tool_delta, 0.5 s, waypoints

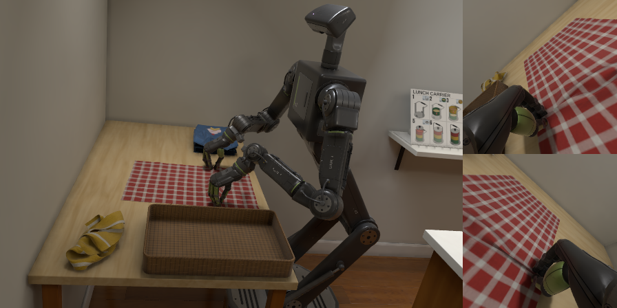R 8 708 1570, -2 100 0, -99 -2 -13, 1, tips 15 30 123, 21 46 124, 4 47 124, -13 47 122, -28 49 109. L 45 707 1293, -3 100 -1, 99 3 13, 0, tips 14 -36 125, 22 -51 125, 4 -49 125, -12 -47 122, -28 -49 109. Base. Camera 722, 5 38 93, 99 -13 0

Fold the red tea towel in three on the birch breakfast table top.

R500505501500500500499t501509498i499495498m500497499r500501500l500501500 L500495504500500500500t502486496i499509497m500503498r500499500l500500500 B500500500
